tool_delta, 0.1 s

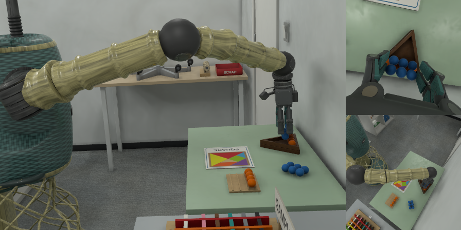R 376 481 1487, 4 100 0, 17 0 99, 76. Camera 560, -2 27 96, 100 6 0

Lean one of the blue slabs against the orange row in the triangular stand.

R498500513501501500490
